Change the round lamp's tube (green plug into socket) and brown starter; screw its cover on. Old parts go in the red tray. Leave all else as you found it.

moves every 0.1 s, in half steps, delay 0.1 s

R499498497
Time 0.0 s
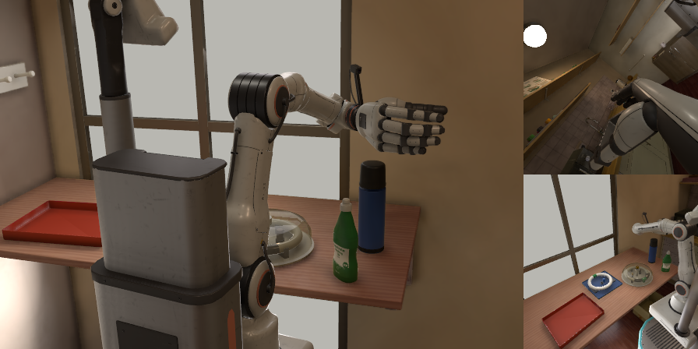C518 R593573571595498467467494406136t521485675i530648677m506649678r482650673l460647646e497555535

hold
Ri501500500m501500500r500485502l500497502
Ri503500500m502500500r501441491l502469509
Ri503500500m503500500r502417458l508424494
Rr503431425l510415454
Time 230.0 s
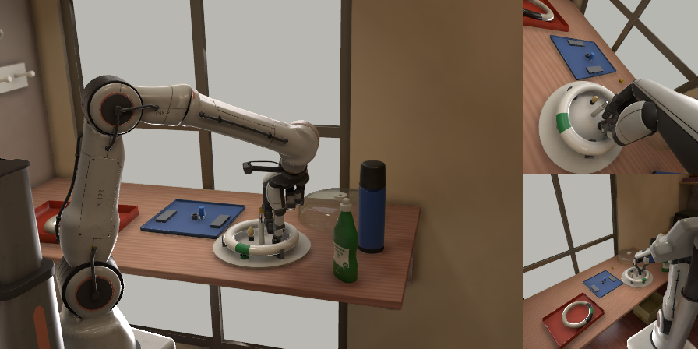C518 R506649599499600500482499598009t521550676i534581679m508578678r486561579l469559572e427553526

R496498498498564499500t500498500i500502500m500502500
R496500498499570497500t500497500i499503500m500503500
R496500498499562497500m500503500r499500500l501500500
R496500498499556497500t501500500i500502500m500502500
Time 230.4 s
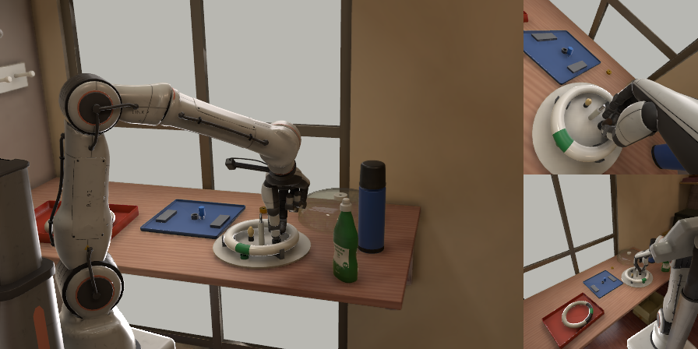C518 R505649599499600500524500597014t521547676i533584679m508581678r487561579l468559572e415551521

R498500499499552497500m500501499
R498500499497546497500
R500500500497542497500t500501500m500499500
R500498500499540497500i500501500m500502501r500499502l501499502
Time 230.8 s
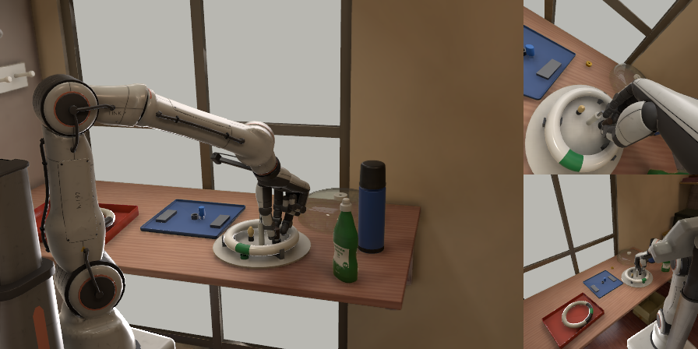C518 R505649599499600500558501581015t522548676i534585679m508583677r486561579l468559572e407551517

R498498499499540497500r500496504
R498500499498540499500i500500499m501502500r500498508l501497507
R500500500498538499500t499500500m501501500r500499506l501499504
R500500500496538498500r500499504l501498507
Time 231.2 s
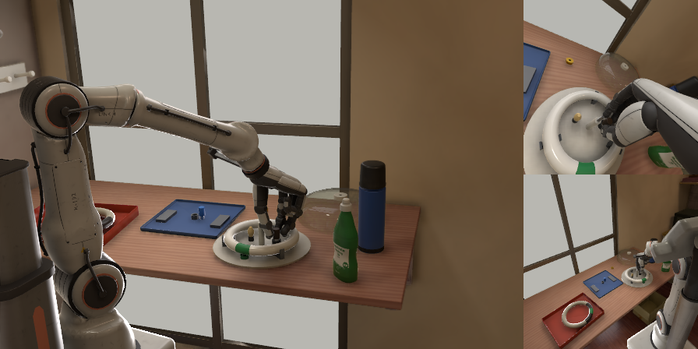C518 R505649599498600501580501560016t522548676i534586678m509585678r486558586l469557577e405551515

R500500500497538497500r500500503l501499506
R502498501497526497500r500500503
R500500500498510499500r500500503
Rr500500503l500500501
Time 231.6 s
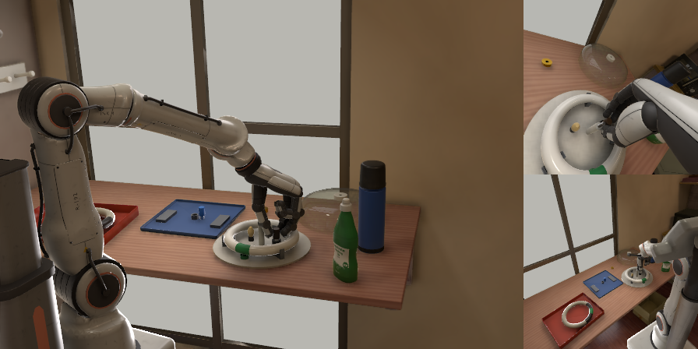C518 R505648600500600500591500541016t521548677i534585678m509585678r486557590l470556584e405551515

Rr500500503
Rt500501500m500498500
Rt500505500i500496500m500495500
Rm500495500
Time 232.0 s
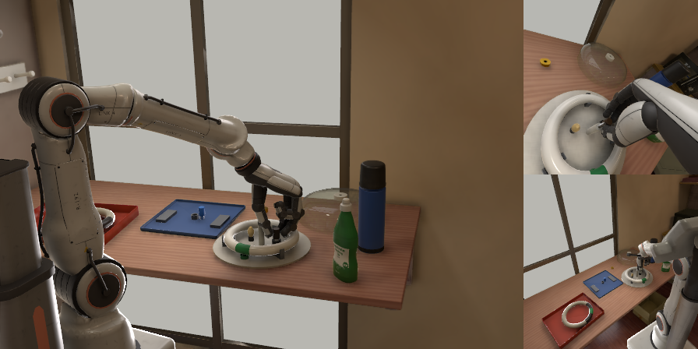C518 R505649600499600500591501541015t521548677i534585678m509584678r486557593l469556584e405551515

Rt501500500i500496500m500495500
R501498498500498500500t500502499i499500500m500499499
Rt501510497i499497499m500496498r500500498l501500499
R501500498500498500500t501517495i499494498m499494497r500500496l501501496
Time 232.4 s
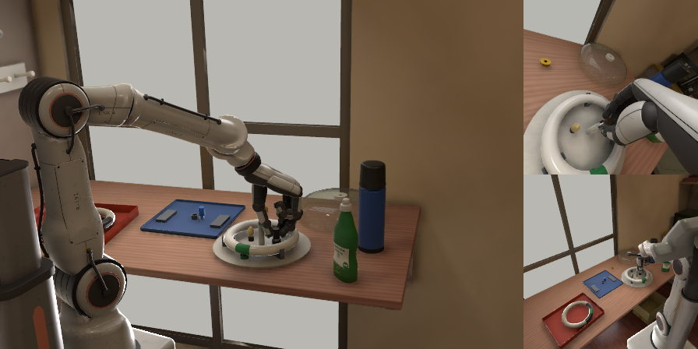C518 R505649600499600500591501542011t521550677i533583678m509580678r486557593l469556584e405551515

R500500500500486500500t501519494i499492497m499493496r500500496
R500498500500470500500t501519494i499492497m499493497r500500496l501501496
R500498500502462501500t502519494i498491497m500493497r500500496l501501497
R501498498502460501500r499500496l501501497
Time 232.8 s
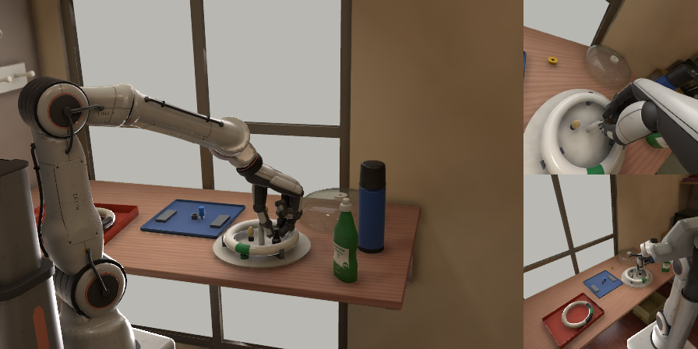C518 R505649599499600499584501555007t521552676i534582678m508579677r486557588l470557579e405551515

R500498500502460501500r499501496l500501497
R500498500502460501500t501518494r500501496l500501497
R500496500504460502500
R500496500504460502500r500501497l500501497
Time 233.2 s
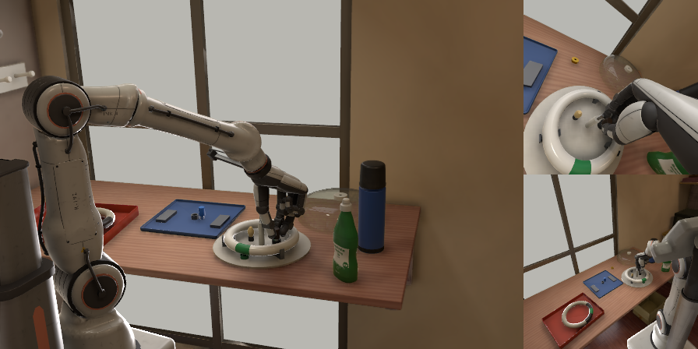C518 R505649599500600499563501577007t521553676i533582678m509579677r486558583l470558575e407551517

R500496500502458501500
R500496500502450501500r499502498l500501498
R500494500502444501500
R500494500502438501500
